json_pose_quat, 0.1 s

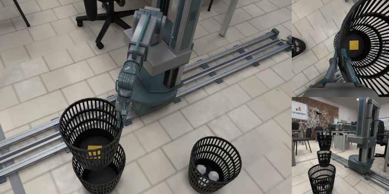R 484 457 616, 28 30 -91, 86 -50 10, 4. Base. Camera 860 1102 1772, -38 -49 -78, -85 52 9
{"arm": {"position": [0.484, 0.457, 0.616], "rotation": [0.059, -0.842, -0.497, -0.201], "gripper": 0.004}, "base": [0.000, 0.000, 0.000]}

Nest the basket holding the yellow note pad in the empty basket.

{"arm": {"position": [0.470, 0.477, 0.601], "rotation": [0.056, -0.833, -0.512, -0.202], "gripper": 0.000}}
